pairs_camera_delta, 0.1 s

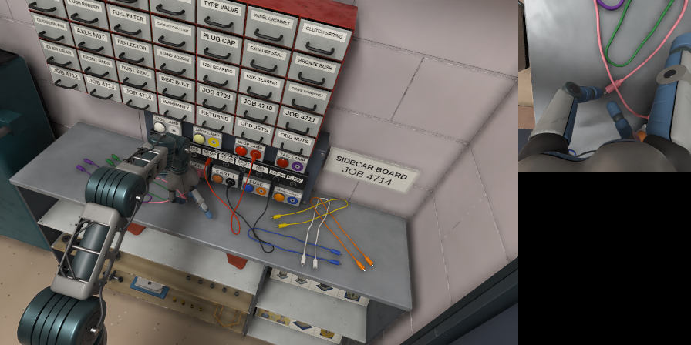R -257 87 1159, -4 63 78, 68 -55 48, 18, tips 0 -19 157, 124 0 138, 0 19 157, -124 0 138. Base. Camera 1644, 14 -70 -70

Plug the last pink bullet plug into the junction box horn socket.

position x=-2 y=+8 z=+8 rotation rx=+0.3 ry=+3.3 rz=+2.3 thumb thumb_x=+0 thumb_y=+0 thumb_z=+0 index index_x=+0 index_y=+0 index_z=-1 middle middle_x=+0 middle_y=+0 middle_z=+0 ring ring_x=+0 ring_y=+0 ring_z=+0 | base forward=+0 left=+0 turn_left=+0.0
